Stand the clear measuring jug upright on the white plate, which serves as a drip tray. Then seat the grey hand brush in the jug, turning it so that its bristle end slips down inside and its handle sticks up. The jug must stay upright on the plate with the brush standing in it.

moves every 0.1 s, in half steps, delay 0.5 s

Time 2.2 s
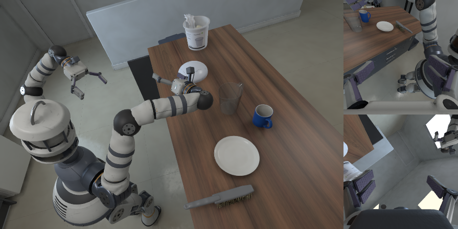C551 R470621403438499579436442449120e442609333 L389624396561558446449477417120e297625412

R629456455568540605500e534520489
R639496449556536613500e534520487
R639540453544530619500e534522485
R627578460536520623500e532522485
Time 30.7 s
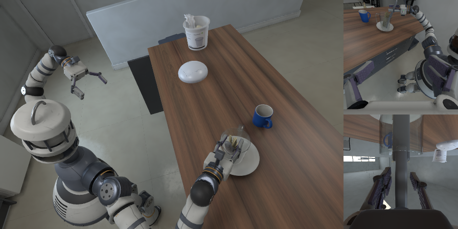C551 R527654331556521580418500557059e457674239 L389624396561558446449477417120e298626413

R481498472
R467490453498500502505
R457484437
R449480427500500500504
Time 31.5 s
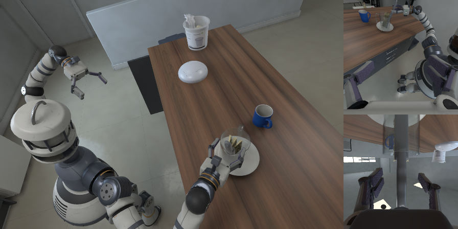C551 R523653324556522580418500558085e453676237 L389624396561558446449477417120e298626413

R486494482
hold
hold
hold
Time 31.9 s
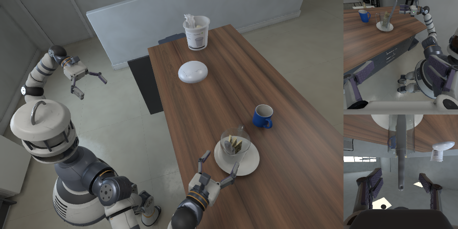C551 R512649309557522579419500558090e442682232 L389624396561558446449477417120e298626413

hold
R500500498
hold
hold
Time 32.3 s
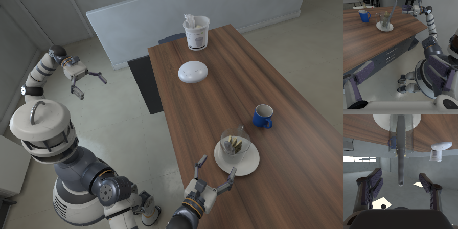C551 R511648307556522580418500558090e440682231 L389624396561558446449477417120e297626413

hold
hold
hold
hold
hold
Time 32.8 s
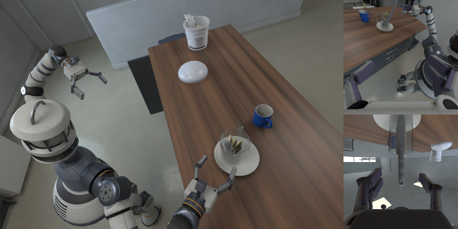C551 R511648307556522580418500558090e440683231 L389624396561558446449477417120e297626413

hold
hold
hold
hold
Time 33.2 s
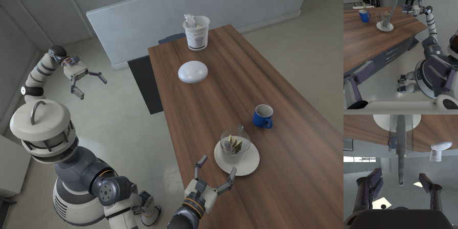C551 R511648307556522580418500558090e440683231 L389624396561558446449477417120e297626413

hold
hold
hold
hold
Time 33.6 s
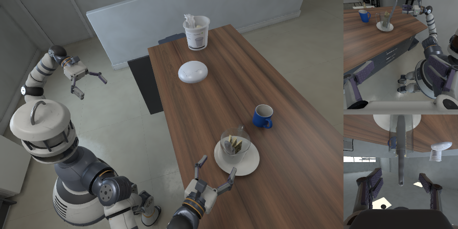C551 R511648307556522580418500558090e440683231 L389624396561558446449477417120e297626413

done
